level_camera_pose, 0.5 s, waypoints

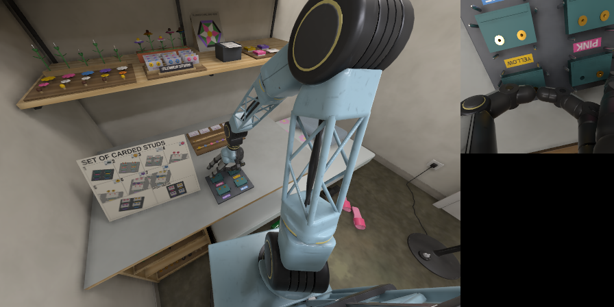R 0 686 528, -9 100 -2, -97 -9 -22, 0, tips 0 -14 158, 30 114 166, 0 9 159, -30 115 165. Base. Camera 1496, 0 72 69, 100 0 0
R500671382491600498403491478000t500500500i500500500m500500500r500500500 B500500500

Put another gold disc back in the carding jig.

R500672382i500506494m500499500
